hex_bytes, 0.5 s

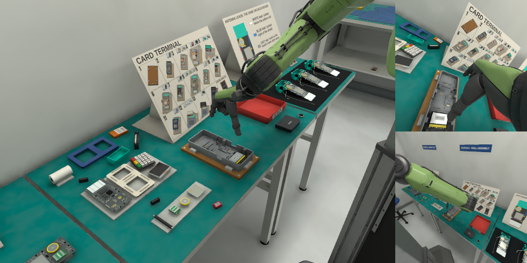R 81 502 770, -2 100 1, -61 -2 80, 72, tips 15 -12 123, 15 106 124, 6 44 75, -10 40 66. Base. Camera 1443, 0 57 82, 100 0 0

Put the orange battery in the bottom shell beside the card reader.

8BF8B88487CE8087E35D17FC85F81980378C81D800800800800800800800800800
